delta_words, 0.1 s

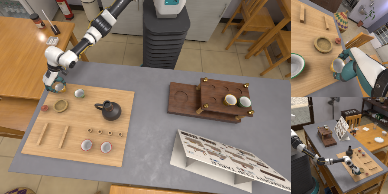R -508 743 387, 0 100 0, -71 0 -70, 43, tips 15 17 124, 24 75 126, 6 75 125, -9 40 61, -21 39 55. Base. Camera 791, 2 91 40, 100 -3 0

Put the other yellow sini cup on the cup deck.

R right 8 up 16 near 3 ccw 1 close 15t501514498i499491499m500493498r499500497l500500498 B500500500
